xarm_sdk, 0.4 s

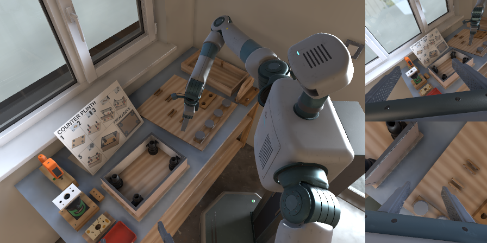R 404 -353 143, 18 -1 -98, -5 -100 0, 78. L 506 321 546, 44 -80 -41, -90 -38 -21, 128. Base. Camera 383 482 1205, 2 -62 -78, -100 -4 0
right.set_servo_cartesian([403.6, -353.3, 143.4, -179.9, -10.3, -3.0])
right.set_gripper_position(517)
left.set_servo_cartesian([505.6, 321.1, 546.4, -153.1, -62.7, -91.1])
left.set_gripper_position(850)
base.move(0.0, 0.0, 0.0)

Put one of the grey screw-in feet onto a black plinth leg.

right.set_servo_cartesian([300.8, -456.0, 143.0, -180.2, -5.2, 8.4])
left.set_servo_cartesian([505.3, 320.8, 546.3, -153.0, -62.6, -91.2])
